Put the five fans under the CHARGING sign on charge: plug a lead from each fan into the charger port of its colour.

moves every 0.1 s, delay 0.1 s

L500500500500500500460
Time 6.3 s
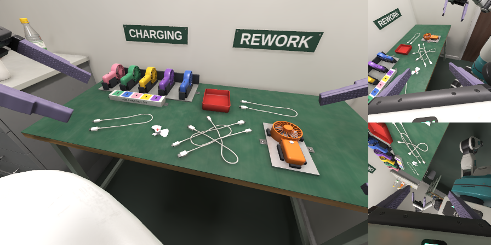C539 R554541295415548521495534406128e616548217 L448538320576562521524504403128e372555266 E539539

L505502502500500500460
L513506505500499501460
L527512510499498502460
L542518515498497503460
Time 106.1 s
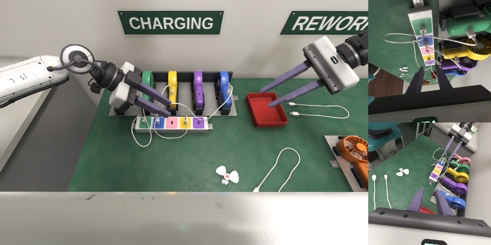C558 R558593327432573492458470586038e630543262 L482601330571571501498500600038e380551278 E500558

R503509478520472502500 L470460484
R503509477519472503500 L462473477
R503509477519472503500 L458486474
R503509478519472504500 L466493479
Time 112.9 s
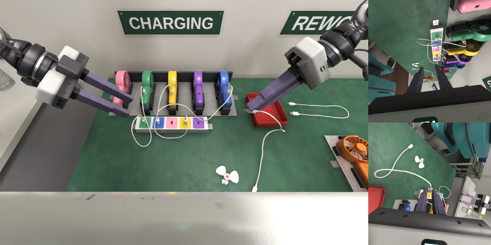C558 R542587319437574476426433489015e624544272 L461587317571571501499500600038e366543258 E500558

R474497524483527495500
R470506515482527495500
R467514506482528496500
R466517502482528497500
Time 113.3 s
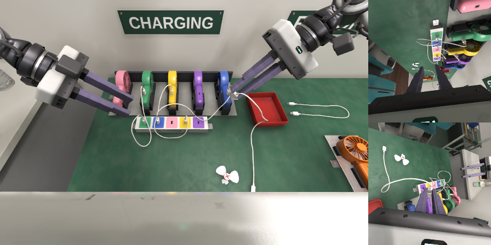C558 R529586329434573483428445543015e618544281 L461587317571571501499500600038e367543258 E500558

R466518502482527497500
R470521502482527498500
R475526502481527499500
R485532502481527499500
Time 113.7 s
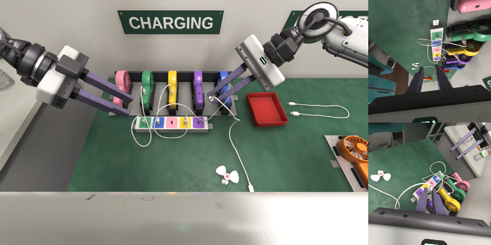C558 R516594330432573490448462577015e615545284 L461587317571571501499500600038e367543258 E500558

R494536502481527499500
R499537501482526500500
R500536501484523501500
R500530501489515500500
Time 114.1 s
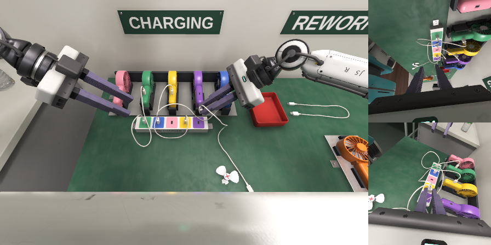C558 R512611330430571498488491599015e615551283 L461587317571571501499500600038e367543258 E500558

R501522501494508500500
R501511500
hold
R500500500
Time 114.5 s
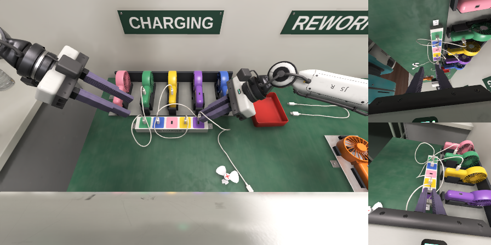C558 R512619331430571500499500600015e614553282 L461587317571571501499500600038e367543258 E500558

hold
hold
hold
hold
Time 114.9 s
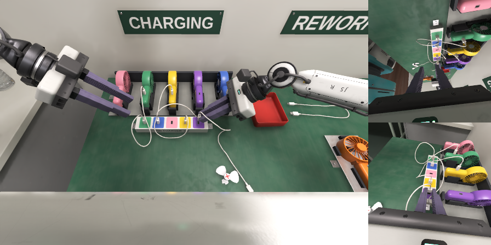C558 R512619331430571500499499600015e614554282 L461587317571571501499500600038e367543258 E500558

hold
hold
hold
hold
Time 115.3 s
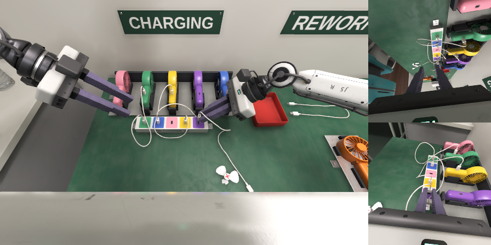C558 R512619331430571500499499600015e614553282 L461587317571571501499500600038e367543258 E500558

hold
hold
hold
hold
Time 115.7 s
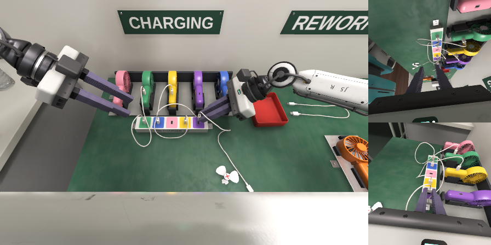C558 R512619331430571500499499600015e614553282 L461587317571571501499500600038e367543258 E500558

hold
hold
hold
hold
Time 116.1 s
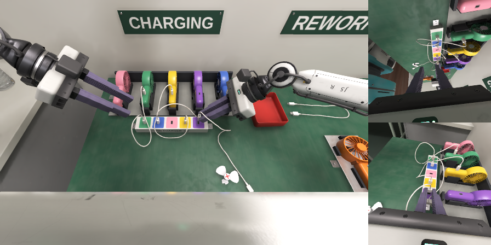C558 R512619331430571500499499600015e614553282 L461587317571571501499500600038e367543258 E500558

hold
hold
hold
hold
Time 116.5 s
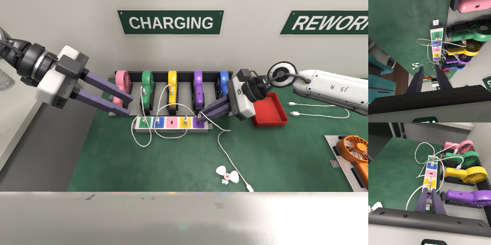C558 R512619331430571500499499600015e614553282 L461587317571571501499500600038e367543258 E500558

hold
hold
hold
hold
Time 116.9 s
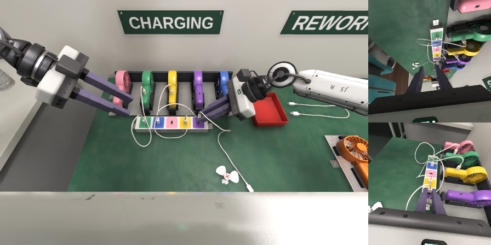C558 R512619331430571500499499600015e614553282 L461587317571571501499500600038e367543258 E500558

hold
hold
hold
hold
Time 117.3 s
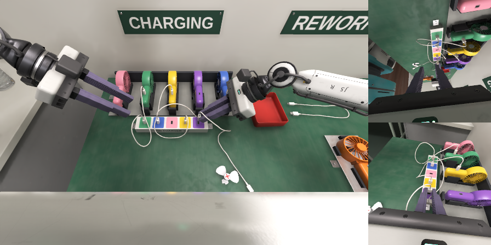C558 R512619331430571500499499600015e614553282 L461587317571571501499500600038e367543258 E500558

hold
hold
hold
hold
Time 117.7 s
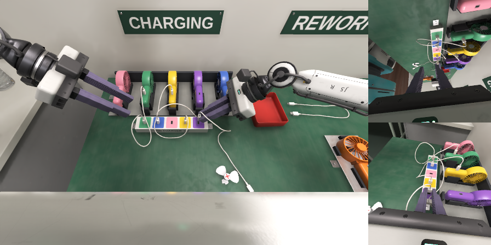C558 R512619331430571500499499600015e614553282 L461587317571571501499500600038e367543258 E500558

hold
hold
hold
R500504500499500500500
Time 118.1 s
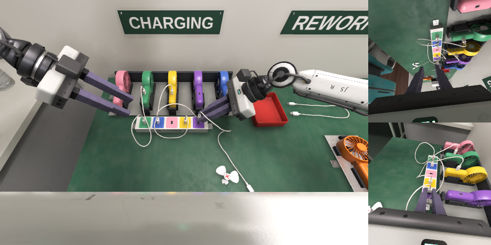C558 R512619331430571500499499600015e614553282 L461587317571571501499500600038e367543258 E500558

R500508500
R500508500
R500506500
R500505500
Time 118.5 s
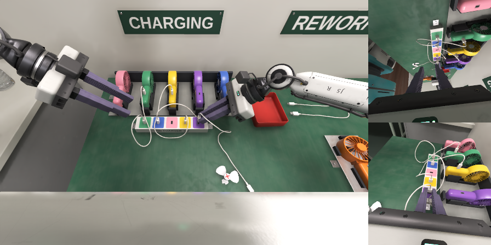C558 R512621331430571499499500600015e613555283 L461587317571571501499500600038e367543258 E500558

R500506500
R500507500
R500509500
R500511500
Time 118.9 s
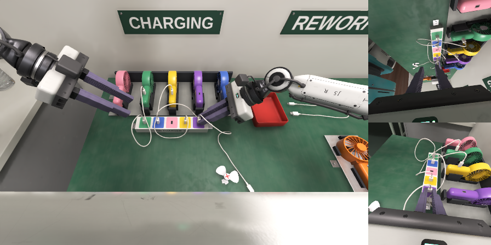C558 R512623331429571499499500600015e613556283 L461587317571571501499500600038e366543258 E500558

R500513500
R500514500
R500517500
hold
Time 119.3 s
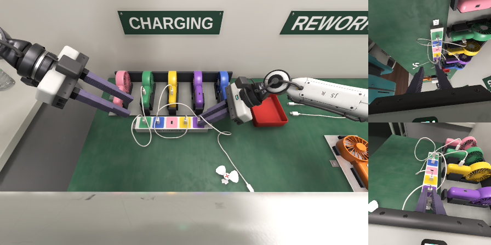C558 R512625331428569499498500600015e613558283 L461587317571571501499500600038e366543258 E500558

hold
R501517499
hold
R501516500
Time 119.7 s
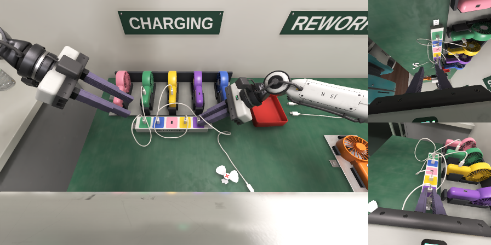C558 R512625332427569499498499600015e613558283 L461587317571571501499500600038e366543258 E500558

R501512500
R501507500
R501502500e499492504
R501498500
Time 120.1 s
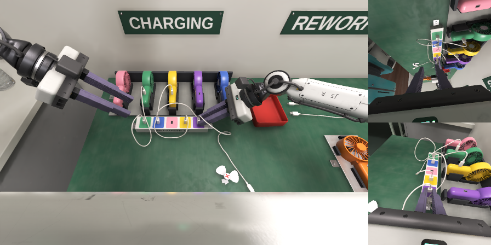C558 R512625331429570499498500600015e613556283 L461587317571571501499500600038e367543258 E500558

hold
R501497500
hold
hold
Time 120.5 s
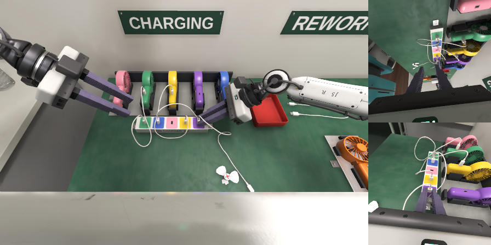C558 R512625331430571499499500600015e613556283 L461587317571571501499500600038e367543258 E500558

R500500500
hold
hold
hold
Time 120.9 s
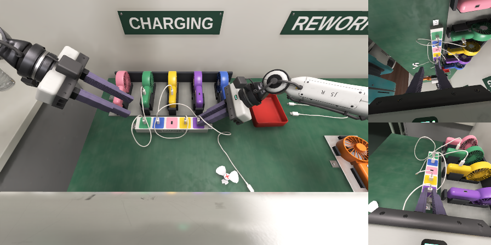C558 R512625331430571499499500600015e612556283 L461587317571571501499500600038e367543258 E500558

R500500500500500500523
hold
hold
hold
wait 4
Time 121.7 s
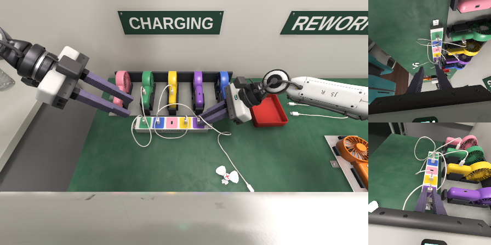C558 R512625331430571499499500600037e613556283 L461587317571571501499500600038e367543258 E500558

hold
hold
R507491500 L505502498502504500500
R515481500 L511504496506509500500
R526468500 L517506493511516501500
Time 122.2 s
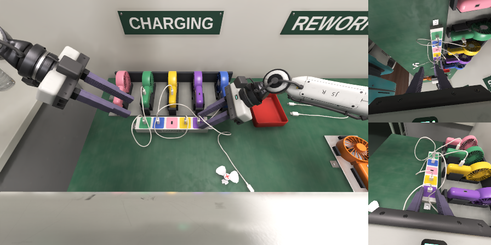C558 R514622331430571499499500600038e615554281 L462588317571571500503498600038e367544259 E500558

R533457499 L521507490516522501500
R529446500 L525508489518526501500
R523443499 L526509488519528500500
R533455498 L526509489519529499500
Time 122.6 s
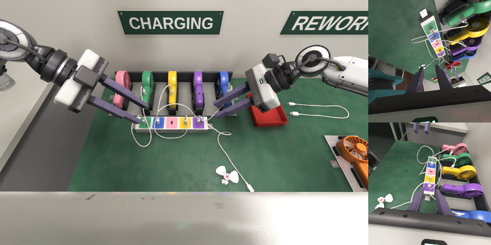C558 R526602331430571500499500600038e623544274 L472591313568573493536475590038e372547267 E500558

R549470496 L525509489518529498500
R560484495 L526508489518528498500
R564492494 L526508488518528497500
R566496493499500500500 L525509488517529496500
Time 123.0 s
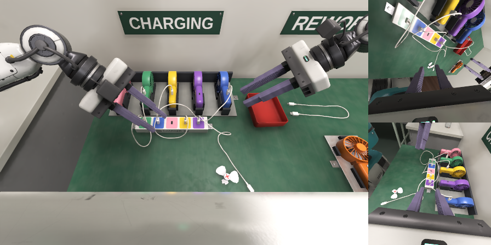C558 R548590329430571499499500600038e630540261 L483595308565574484568452555038e379552277 E500558

R565496494 L525509489517529496500
R563496494 L525509489517529495500
R559496495 L525509489516529494500
R544498496 L526508489516529493500
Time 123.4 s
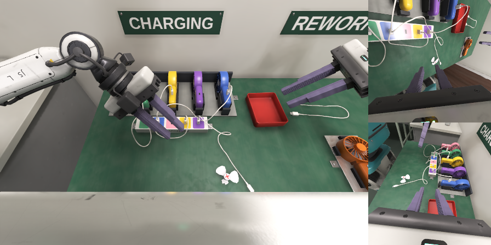C558 R576588327430571499499500600038e633538252 L495599303561575475579439507038e389557285 E500558

R527499497 L525508489516529492500
R513500499 L525509489515529492500
L525509489515529491500e527506515
L525508489515529490500
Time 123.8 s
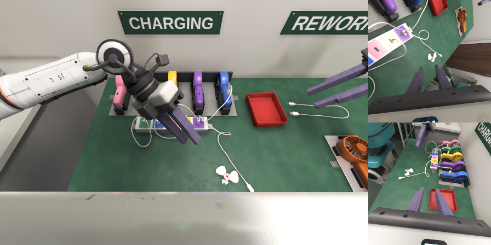C558 R587587326430571499499500600038e634538252 L506603298556576466564435460038e401561292 E500558

L525508489514529490500
L525508488513529489500
L525508489513529488500
L525508489513529488500
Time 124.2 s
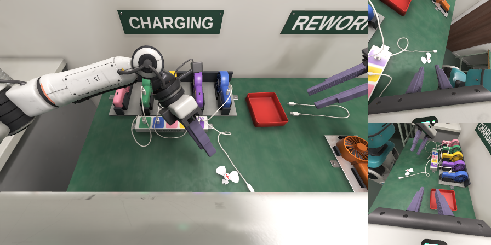C558 R587587326430571499499500600038e634538252 L517606293551575458527440425038e414565297 E500558

L526508489512529487500
L525508489512529486500
L525508489512528486500
L525508489511528485500
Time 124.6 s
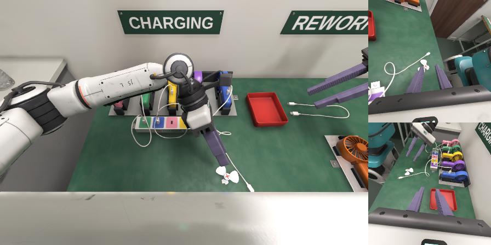C558 R587587326430571499499500600038e634538252 L528610288545574450480454413038e428568299 E500558

L525509489510529485500
L525510489510528484500
L524510489510528483500
L521512489509527483500
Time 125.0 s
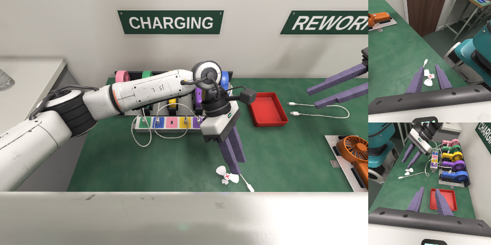C558 R587587326430571499499500600038e634538252 L539614284539572443436477427038e443570298 E500558

L519514489507525484500
L514515491505518488500
L508514494504510493500
L503509497502504497500
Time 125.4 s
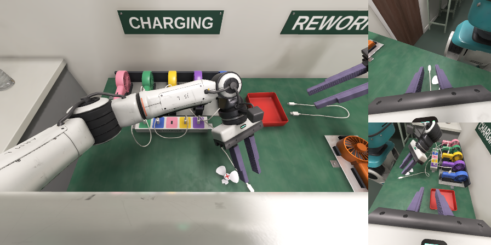C558 R587587326430571499499500600038e634538252 L547620280534570438413498450038e453573296 E500558

hold
hold
hold
L502505496500500500491
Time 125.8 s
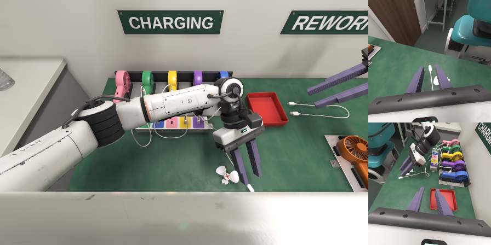C558 R587587326430571499499500600038e634538252 L547621279534571438412500452038e453573295 E500558

L504511492
L506518490
L506522490501501500500
L504519493
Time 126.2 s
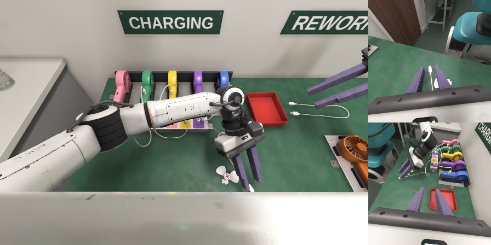C558 R587587326430571499499500600038e634538252 L549629275534571438412500453029e456576293 E500558

L502512497500500500500
L500506500
hold
L500500500
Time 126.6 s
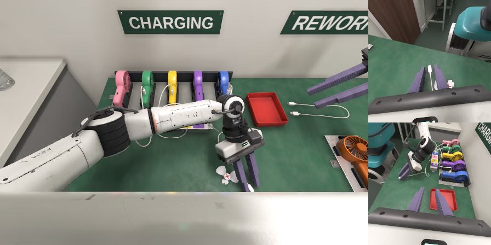C558 R587587326430571499499500600038e634538252 L550632274534571438412500453029e456577292 E500558

L500500500500500500471
hold
hold
hold
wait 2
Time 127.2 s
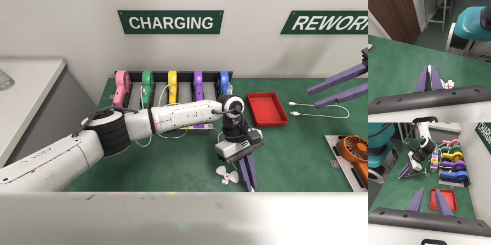C558 R587587326430571499499500600038e634538252 L550632274534571438412500453011e456577292 E500558

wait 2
L504492501
L508483503500498501500
L507472504498491506500
L504465504495483511500
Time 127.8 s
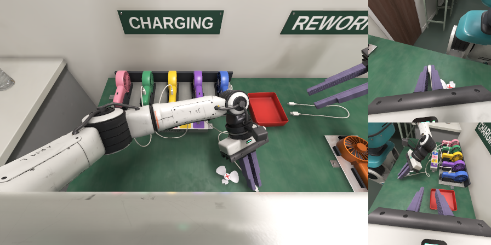C558 R587587326430571499499500600038e634538252 L552625275534571439415496448011e457574294 E500558

L499465507493477514500
L496470510492474516500
L493473515491472516500
L492475517491472516500
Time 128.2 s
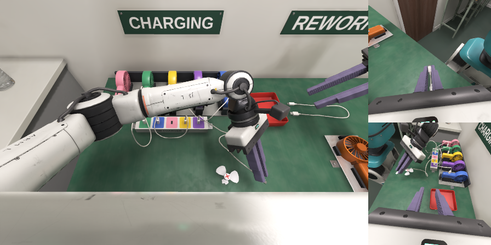C558 R587587326430571499499500600038e634538252 L551612279539573444439475425011e453569297 E500558

L491477519490472515500
L491478520490472515500
L490479522489471514500
L488481523489471513500
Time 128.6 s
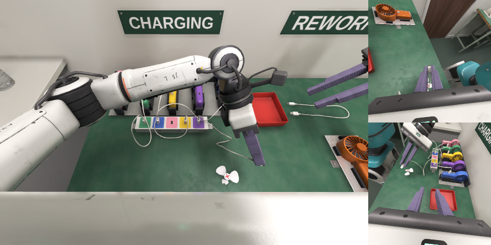C558 R587587326430571499499500600038e634538252 L546601289546575452489452413011e443561302 E500558

L487484524488472513500
L487487526488472512500
L487490526488471511500
L486492527487471511500
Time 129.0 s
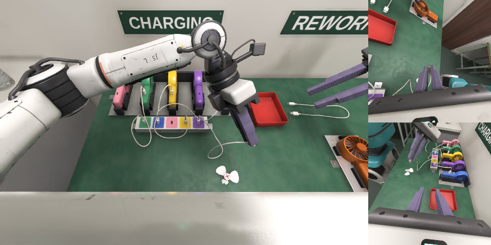C558 R587587326430571499499500600038e634538252 L540595300552576460534439429011e435557304 E500558

L485494528487472511500e484495500
L485495529487471510500
L485497529486471509500
L485499529486471508500
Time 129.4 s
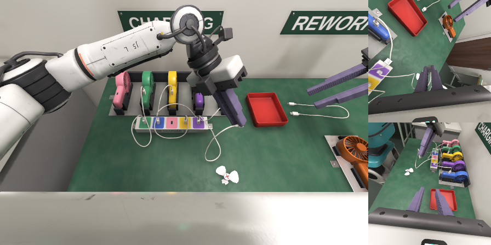C558 R587587326430571499499500600038e634538252 L534593312556576468568435465011e428555304 E500558

L485500529486471508500
L485500528485471507500
L485500528485472506500
L485500529484472505500
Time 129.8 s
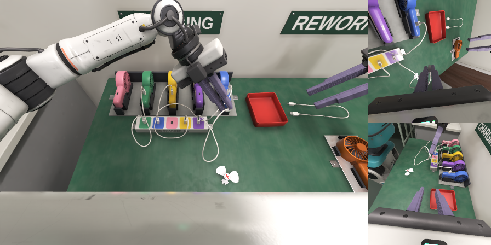C558 R587587326430571499499500600038e634538252 L527593325561576476579440512011e422553303 E500558

L485500529484471505500
L485500529484471505500
L485499529484472504500
L485500529483472503500
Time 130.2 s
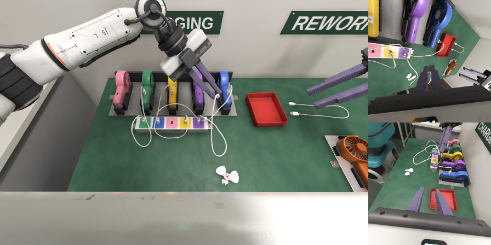C558 R587587326430571499499500600038e634538252 L521593336564575484570452553011e418552303 E500558

L485500528483472502500
L485501528483472501500
L486507527482472500500
L487515524482472500500
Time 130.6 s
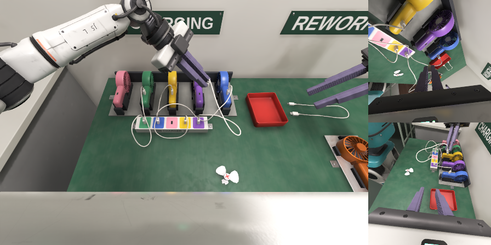C558 R587587326430571499499500600038e634538252 L513594350568573493535476590011e414551301 E500558

L491522518483473500500
L494525512484476499500
L497524507489483499500
L498520503494491499500
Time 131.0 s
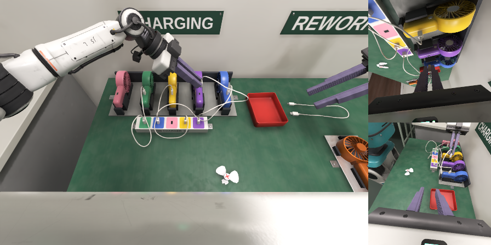C558 R587587326430571499499500600038e634538252 L510604355570571501501498600011e412555300 E500558

L500512501
hold
L500500500500500500500
L500499500
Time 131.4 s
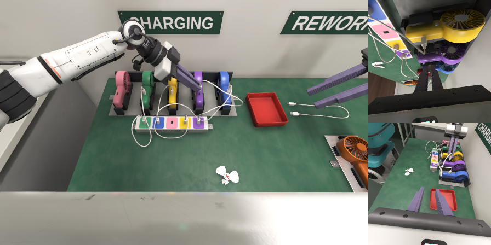C558 R587587326430571499499500600038e634538252 L510607356571571501499500600011e412557299 E500558

hold
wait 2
L500504500
L500508500
L500509500
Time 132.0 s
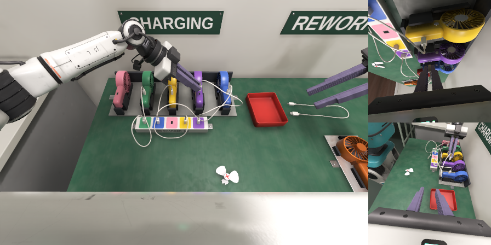C558 R587587326430571499499500600038e634538252 L510608356571571501499500600011e412558299 E500558

L500506500
L500506500
L500506500
L500507500
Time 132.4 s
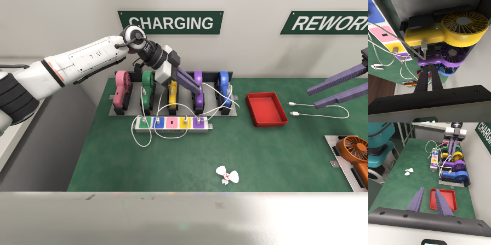C558 R587587326430571499499500600038e634538252 L510611356571571501499500600011e413559299 E500558

L500509500
L500511500
L500514500
L500517499
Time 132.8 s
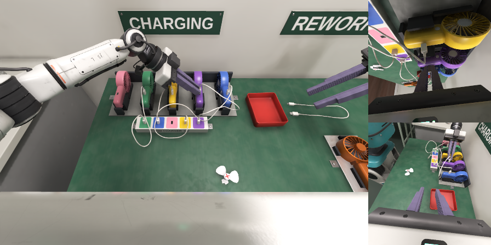C558 R587587326430571499499500600038e634538252 L510612356572569501499499600011e413560299 E500558

L500519499
L499516499499500503500
hold
hold
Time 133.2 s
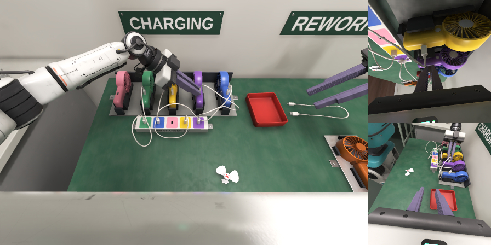C558 R587587326430571499499500600038e634538252 L511613357573569502499499600011e413561299 E500558

L500512499
L500507499
L500503499
L500499499
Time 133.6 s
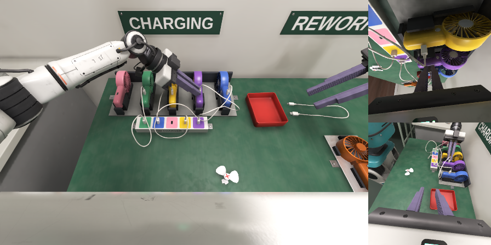C558 R587587326430571499499500600038e634538252 L510613356572570501498500600011e413560298 E500558

L500498499
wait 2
L500499500
L500499500500500500527
hold
